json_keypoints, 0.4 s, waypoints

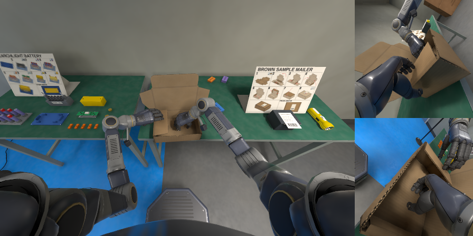R 505 -40 21, 16 -7 -99, -10 99 -8, 35, tips 15 22 124, 21 72 126, 3 72 125, -13 73 122, -27 74 109. L 515 126 87, 54 -33 -78, -10 89 -44, 63, tips 15 -9 124, 21 -90 125, 4 -84 126, -12 -85 122, -28 -87 109. Base. Head 0 53. Camera 106 0 646, 61 0 -80, 0 -100 0
{"right": {"points": [485.9, -31.4, 139.4, 507.5, -66.8, 23.5, 501.8, -12.4, 18.8], "thumb": [14.6, 21.8, 124.3], "index": [21.2, 71.9, 125.7], "middle": [3.5, 71.7, 125.1], "ring": [-13.0, 72.8, 121.8], "little": [-27.2, 74.5, 109.0]}, "left": {"points": [450.4, 165.0, 180.2, 511.2, 162.9, 68.8, 519.6, 89.1, 105.6], "thumb": [15.0, -9.2, 124.1], "index": [20.9, -89.9, 125.3], "middle": [4.0, -84.3, 125.5], "ring": [-12.5, -84.7, 121.8], "little": [-27.9, -87.1, 109.0]}, "base": [0.0, 0.0, 0.000], "head": [-0.002, 0.918]}

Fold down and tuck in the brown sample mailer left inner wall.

{"right": {"points": [483.5, -30.2, 128.9, 504.5, -70.7, 13.9, 497.8, -11.0, 7.5], "thumb": [14.3, 22.6, 124.3], "index": [23.9, 83.1, 126.6], "middle": [3.5, 71.4, 125.2], "ring": [-13.0, 72.4, 121.5], "little": [-26.9, 74.7, 108.9]}, "left": {"points": [455.5, 134.5, 173.2, 513.5, 156.8, 62.9, 522.3, 78.8, 81.2], "thumb": [15.1, -9.3, 124.1], "index": [22.1, -84.8, 125.5], "middle": [3.9, -84.2, 125.4], "ring": [-12.5, -84.6, 121.8], "little": [-27.5, -87.6, 109.1]}, "base": [0.0, -0.1, 0.000], "head": [-0.004, 0.918]}
